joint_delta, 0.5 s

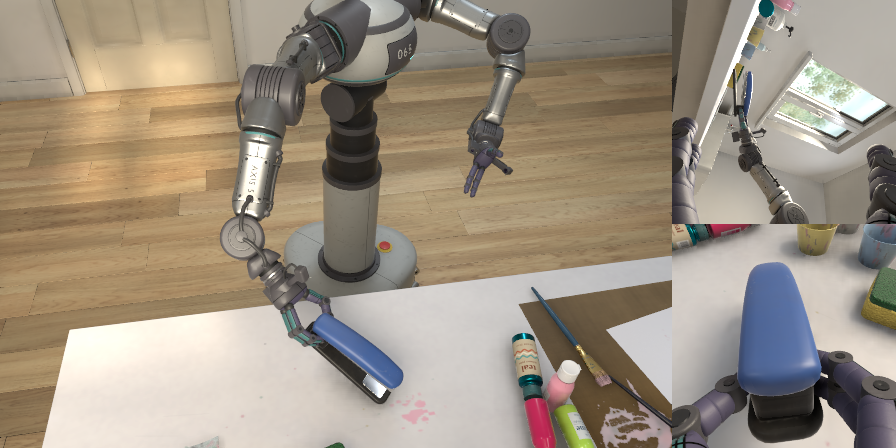R joints 127 60 -34 57 -102 50 147, 341 -576 823, 84 -5 -55, 1 -100 10, 21, tips 0 -18 95, 8 14 95, -8 15 96. L joints 81 15 47 88 95 -55 13, 362 -78 799, 37 -92 15, 33 28 90, 83, tips 0 50 96, 8 -49 97, -8 -49 97. Torso joints 207. Camera 617 -933 1455, -42 59 -69, 81 59 1

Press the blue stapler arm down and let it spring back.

R422569596482488491440485t500535477i500470480m500471484 L502501501502501501499500t500500500i500501500m500500500
